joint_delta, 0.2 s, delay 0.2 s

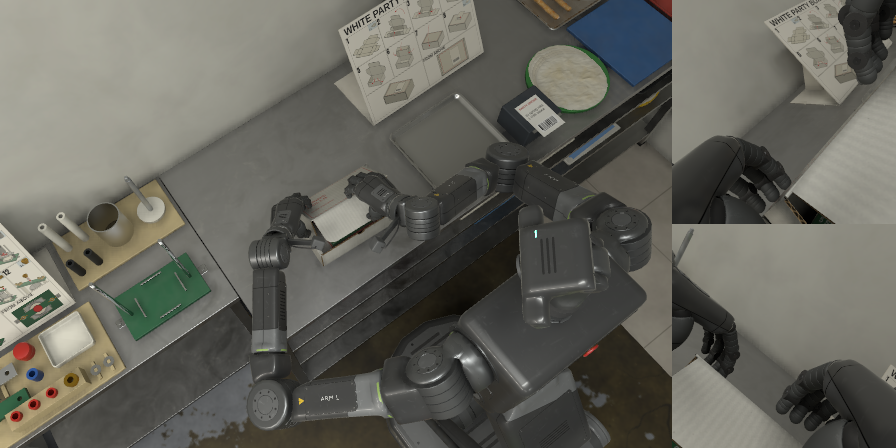R joints 63 6 -70 115 10 -105 71, 443 78 1027, 32 6 -95, 94 11 33, 51, tips 16 14 124, 21 80 125, 4 80 125, -13 80 122, -28 82 109. L joints 47 53 -47 99 83 -47 -1, 520 186 952, 5 -36 -93, -81 54 -25, 50, tips 15 -15 124, 21 -81 125, 4 -78 126, -12 -74 122, -28 -76 110. Torso joints 325. Base. Camera -43 423 2261, 36 -20 -91, -58 -81 -5

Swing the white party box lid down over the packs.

R511441489429484493503501t500501500i500500500r500500500l500500500 L501499499501497499503502t500502500i500502500m500497500r500493500l500493500 B500500500
